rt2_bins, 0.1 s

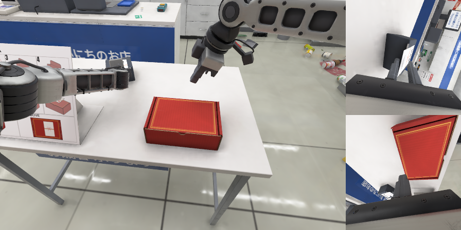R 562 -12 982, 20 34 -92, -98 2 -20, 0. L 746 308 881, 85 36 -38, 34 15 93, 23. Base. Head 6 45. Camera 121 8 1262, 70 7 -71, 10 -99 0

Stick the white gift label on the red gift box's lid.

0 128 128 128 128 128 128 255 128 128 128 128 128 128 254 128 128 128 128 128
